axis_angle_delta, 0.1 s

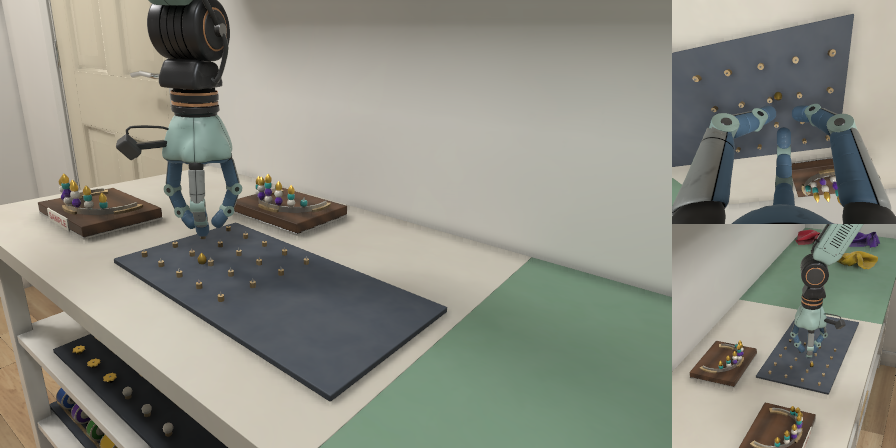R 420 128 69, 1 1 -100, 65 76 1, 23, tips 0 -19 147, 17 10 147, -17 10 146. Base. Camera 57 -414 303, 72 60 -35, 65 -76 4

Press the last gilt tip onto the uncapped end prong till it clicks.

position: -0.9 -0.5 -1.2; rotation: -0.24 0.02 -0.97 2.1; gripper: 2.2; thumb: 0.0 0.0 0.0; index: 0.0 0.0 0.0; middle: 0.0 0.0 0.0
base: 0.0 0.0 0.0
